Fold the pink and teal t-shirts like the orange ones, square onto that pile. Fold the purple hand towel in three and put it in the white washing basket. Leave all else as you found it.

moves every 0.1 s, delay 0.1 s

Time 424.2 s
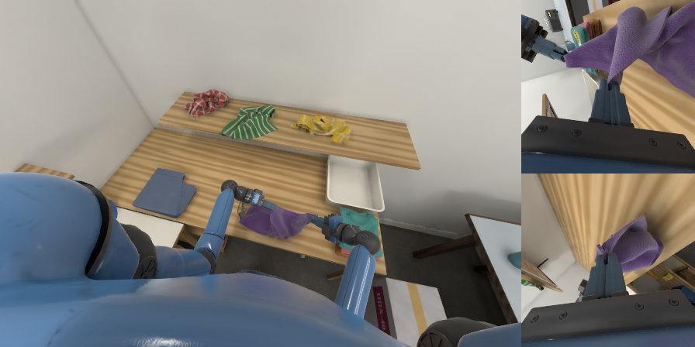C555 R556684320453564560507571430005e545651214 L515690336587547483464582544003e451652267

R501478508504505499500 L493472508508499498500
R501478508504506499500 L493472508509499499500
R501477509504506499500 L493472508509499499500
R501476509504505499500 L492471508508499498500
R502475509504505499500 L492470508508500498500
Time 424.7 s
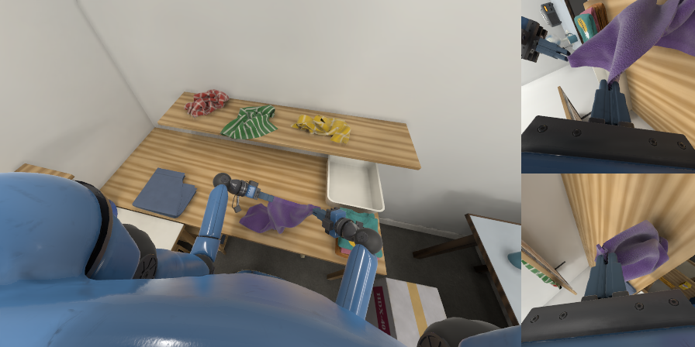C555 R556673324460561569502575434005e545651213 L512676340588547491465576555003e450653265

R501475510504506500500 L493471509509499499500
R501474511504506500500 L493471510509499499500
R502473510504506499500 L493470510509499498500
R502472510503506499500 L493469511509499498500
R501471511503505499500 L492469511508499498500
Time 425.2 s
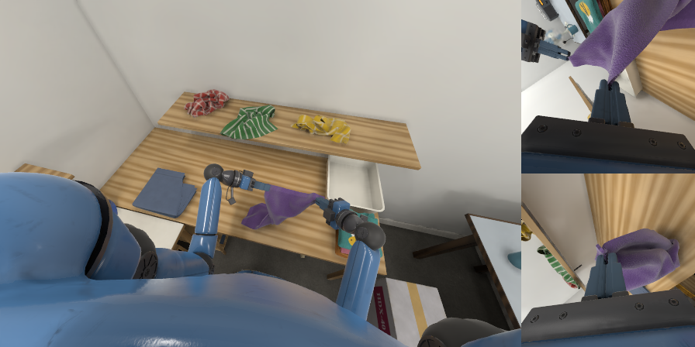C555 R557657330470556577495580440005e548652215 L507658345589545502466566567003e450652268

R502470512504505499500 L492469511508499499500
R502470512504506499500 L492469511509499499500
R502469512504506499500 L492468511509499498500
R502469511504505499500 L493469511508499498500
R501480507503503500500 L496480507505500499500
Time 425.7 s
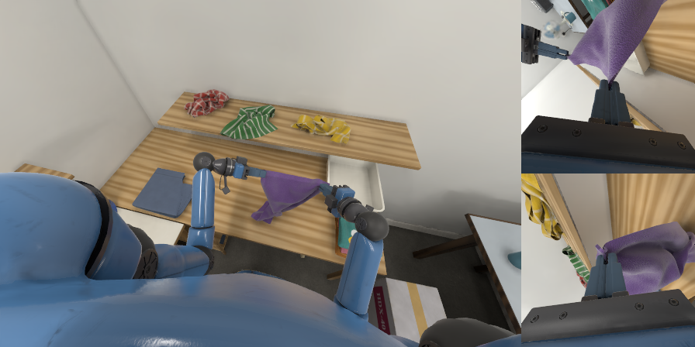C555 R558641337480551583491584446005e552653223 L502641352590541510466555576003e449651274

L499493503502500500500
R500499500
L500500499
hold
hold
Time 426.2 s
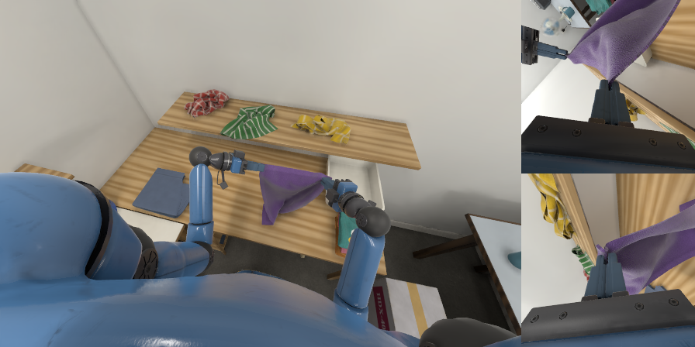C555 R558637338481550585490585448005e552653224 L502637353591541512466553578003e449651275

hold
hold
hold
hold
hold
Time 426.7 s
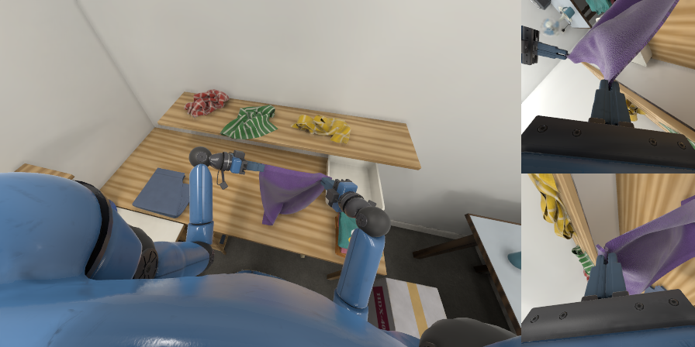C555 R558637338481550585490585448005e552653224 L502638353591541512466553578003e449651275

hold
hold
R502488506500501499500 L501488505502501500500
R503476511501501499500 L501476511504502500500
R504472513501501499500 L502472514505502500500
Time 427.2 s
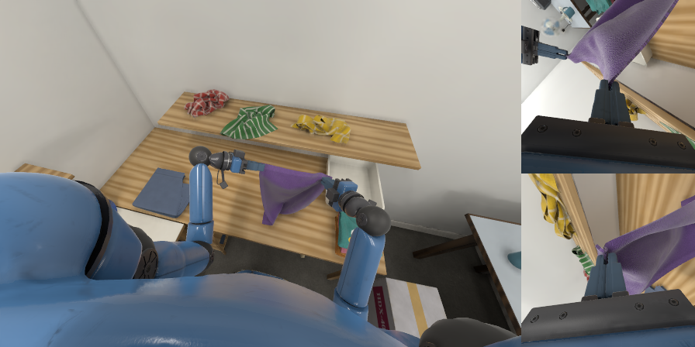C555 R559635339482550585490585448005e553653227 L502636354591541512466552579003e449651277

R504473514501501500500 L502473514505502500500
R503473513502501500500 L502472513505502500500
R503473512502502499500 L501472512505502500500
R503472511 L501472512505502499500
R503472511502501499500 L501472512504502499500
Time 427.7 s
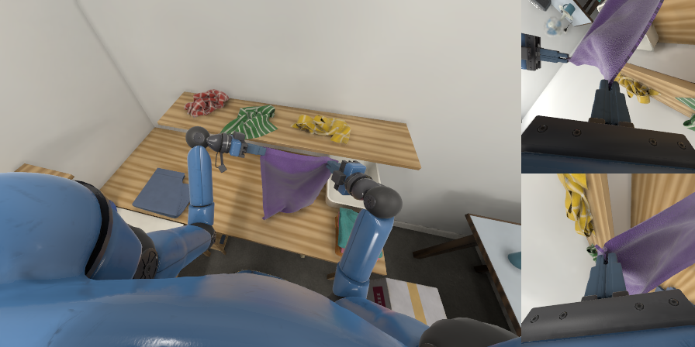C555 R561620346485548586490586451005e557652243 L503620361591540512470544584003e449646291

R504472513 L502472512504502500500
R504473513501501500500 L502473513505502500500
R504473513501502500500 L502473513505502500500
R503473512502502499500 L502472513505501500500
R503472511502501499500 L501472512505501500500
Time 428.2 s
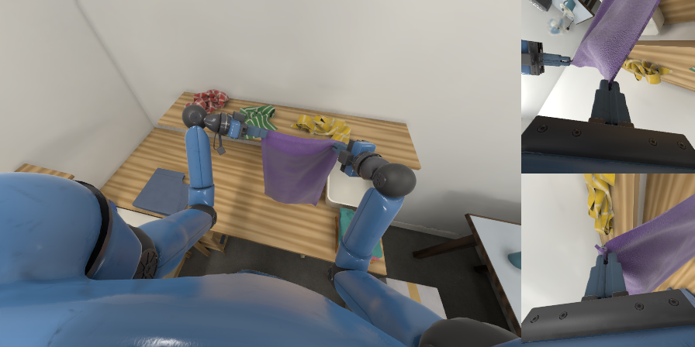C555 R563605353487546588490587453005e561647262 L504605368592538512473537589003e449639305

R503473511502501499500 L501474511504502500500
R502484507 L501484506
R500495502
hold
R500499498
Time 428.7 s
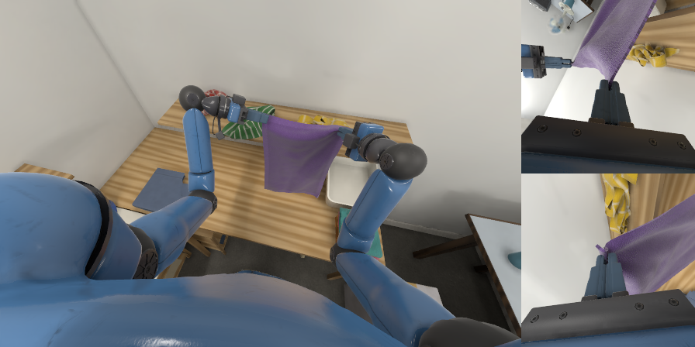C555 R564595358489544589490589455005e563642273 L505595373592538512475532591003e450633313

hold
hold
hold
hold
R500500500
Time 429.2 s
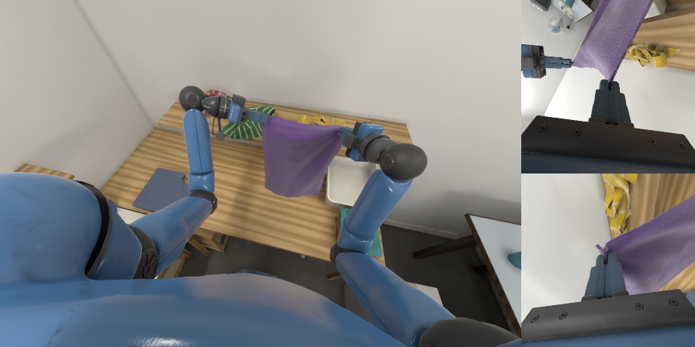C555 R564595357489544589490589455005e563642273 L505595373592538512475532591003e450633313

R500500499
hold
hold
hold
hold
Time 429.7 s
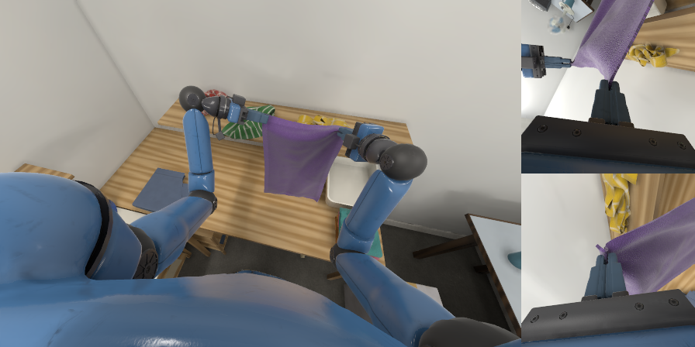C555 R564595357489544589490589455005e563642272 L505595373592538512475532591003e450633313

hold
hold
hold
hold
hold
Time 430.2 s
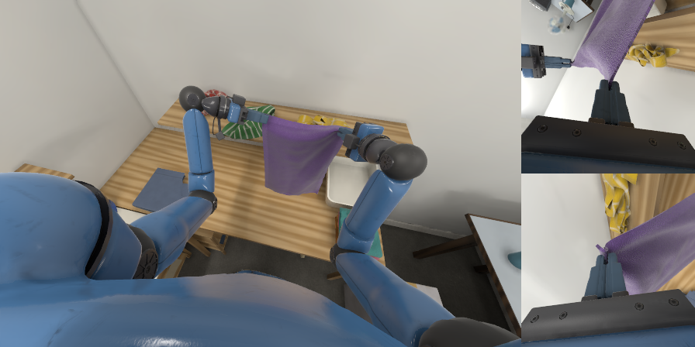C555 R564595357489544589490589455005e563642272 L505595373592538512475532591003e450633313

hold
hold
hold
hold
hold
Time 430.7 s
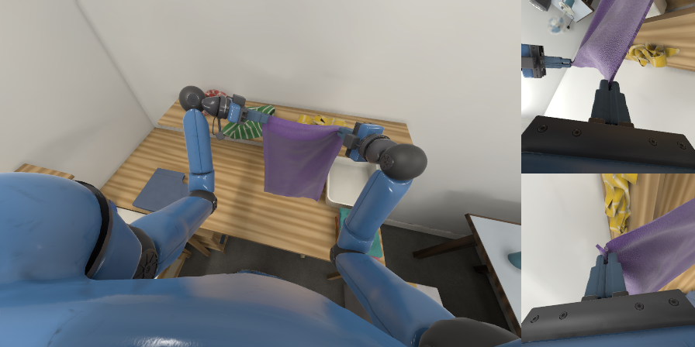C555 R564595357489544589490589455005e563642272 L505595373592538512475532591003e450633313

hold
hold
hold
hold
hold
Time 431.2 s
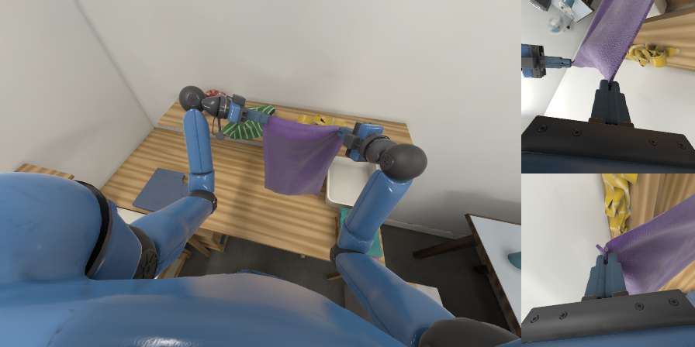C555 R564595357489544589490589455005e563642272 L505595373592538512475532591003e450633313

hold
hold
hold
hold
hold
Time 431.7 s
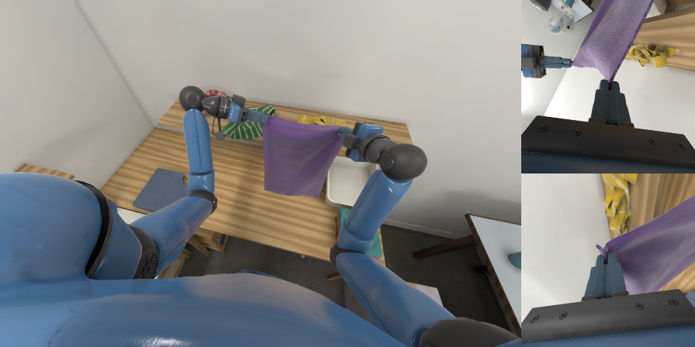C555 R564595357489544589490589455005e563642272 L505595373592538512475532591003e450633313

hold
hold
hold
hold
hold
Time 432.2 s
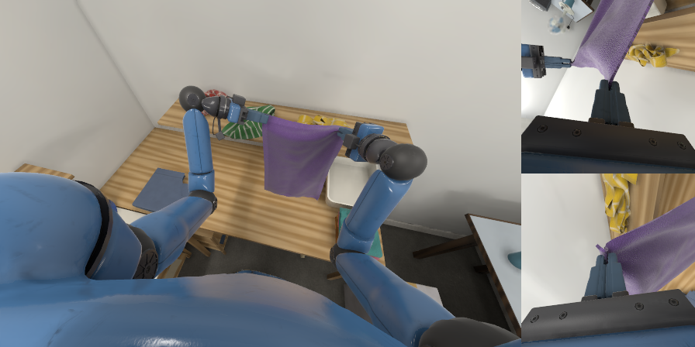C555 R564595357489544589490589455005e563642272 L505595373592538512475532591003e450633313

hold
hold
hold
hold
hold
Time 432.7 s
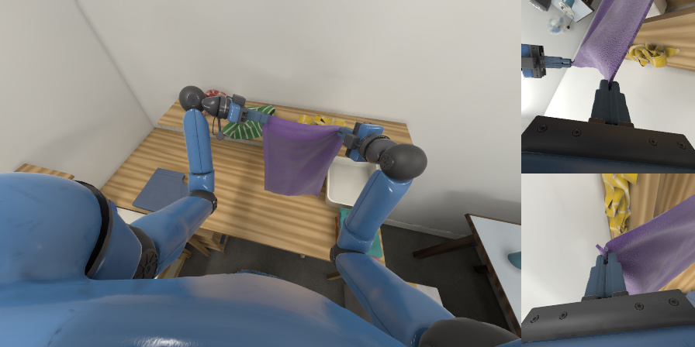C555 R564595357489544589490589455005e563642272 L505595373592538512475532591003e450633313

hold
hold
hold
hold
hold
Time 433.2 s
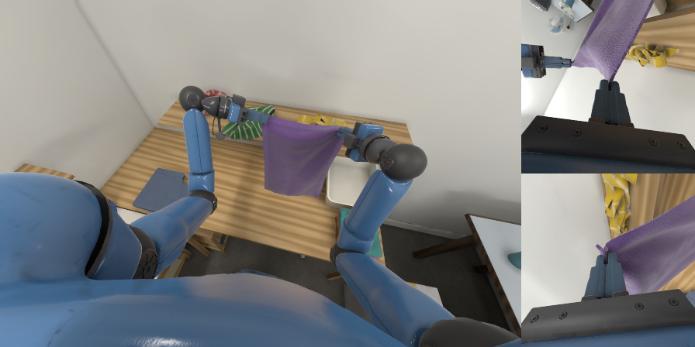C555 R564595357489544589490589455005e563642272 L505595373592538512475532591003e450633313

hold
hold
hold
hold
hold
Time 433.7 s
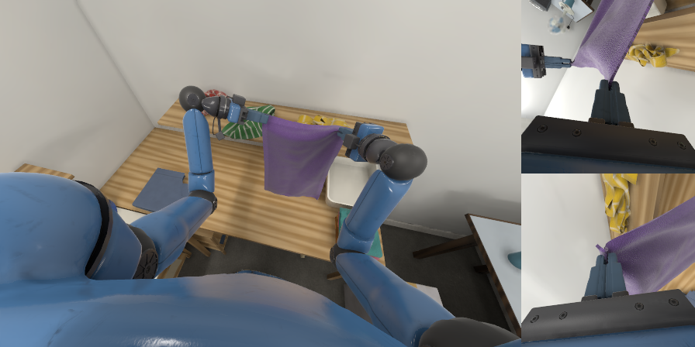C555 R564595357489544589490589455005e563642272 L505595373592538512475532591003e450633313

hold
hold
hold
hold
hold
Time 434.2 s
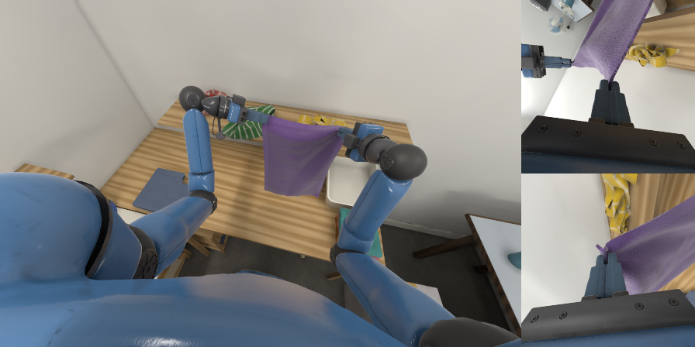C555 R564595357489544589490589455005e563642272 L505595373592538512475532591003e450633313

hold
hold
hold
hold
hold
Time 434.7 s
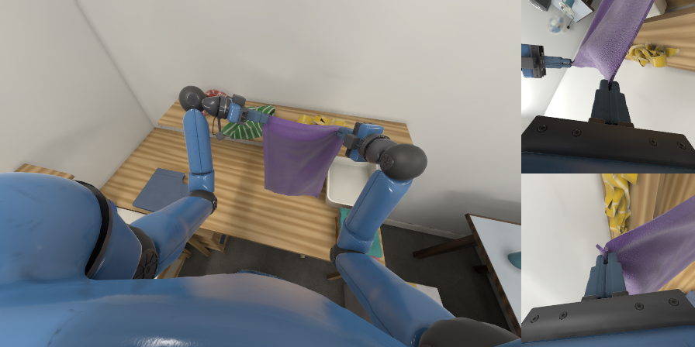C555 R564595357489544589490589455005e563642272 L505595373592538512475532591003e450633313

hold
hold
hold
hold
hold
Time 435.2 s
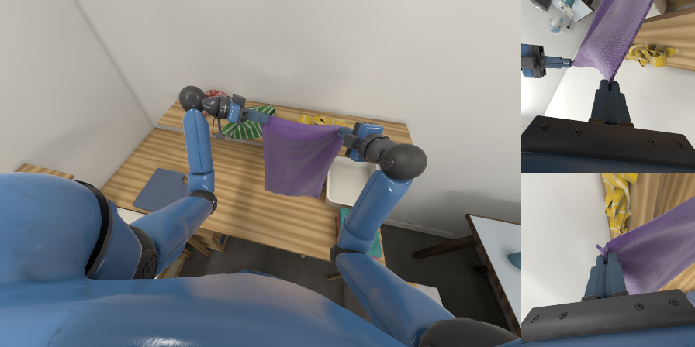C555 R564595357489544589490589455005e563642272 L505595373592538512475532591003e450633313

hold
hold
hold
hold
hold
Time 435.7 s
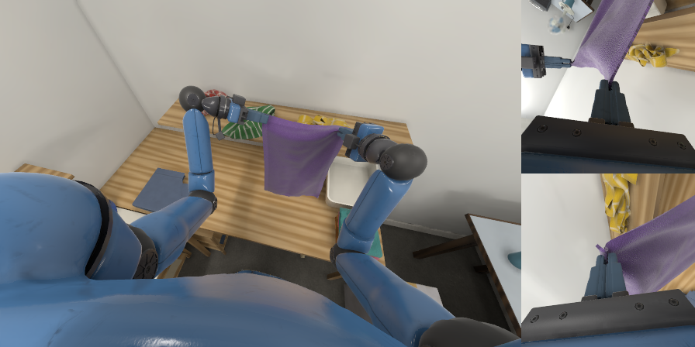C555 R564595357489544589490589455005e563642272 L505595373592538512475532591003e450633313

hold
hold
R500503507 L499502507
R500506515 L499504514
R500507518 L499504517501500500500
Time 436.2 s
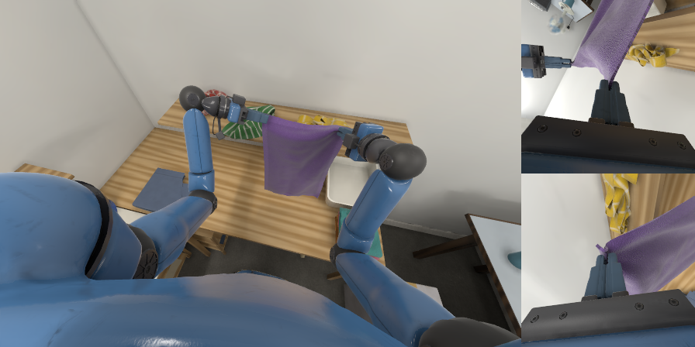C555 R564596360489544589490589455005e563642273 L504596375592538512475532591003e450632315

R500507517 L499505517
R500507515500500501500 L498505515
R500507514 L498505514
R500507514 L499506514
R500508514501500500500 L499506514
